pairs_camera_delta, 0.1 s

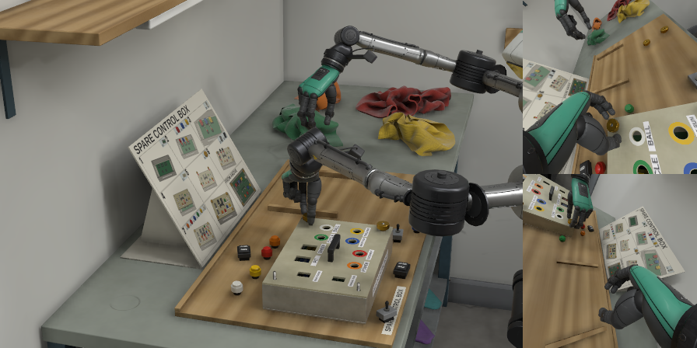R 143 -127 2154, 2 92 39, -77 26 -58, 37, tips 15 21 124, 23 72 125, 6 73 125, -10 40 66, -21 39 60. L 104 86 1885, 3 93 38, 7 38 -92, 37, tips 15 -21 124, 24 -73 125, 6 -73 125, -10 -40 66, -21 -39 58. Base. Camera 898, -2 -92 -38

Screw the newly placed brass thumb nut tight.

R: position x=+0 y=+0 z=+0 rotation rx=-0.1 ry=+0.1 rz=+0.1 grip=+1 thumb thumb_x=+0 thumb_y=+0 thumb_z=+0 index index_x=+0 index_y=+0 index_z=+0 middle middle_x=+0 middle_y=+1 middle_z=+0 ring ring_x=+0 ring_y=+0 ring_z=+0 little little_x=+0 little_y=+0 little_z=-1 | L: position x=+1 y=+0 z=+0 rotation rx=-0.4 ry=-19.8 rz=-8.3 grip=-1 thumb thumb_x=+0 thumb_y=+0 thumb_z=+0 index index_x=+0 index_y=+0 index_z=+0 middle middle_x=+0 middle_y=+0 middle_z=+0 ring ring_x=+0 ring_y=+0 ring_z=-1 little little_x=+0 little_y=+0 little_z=+1 | base forward=+0 left=+0 turn_left=+0.0
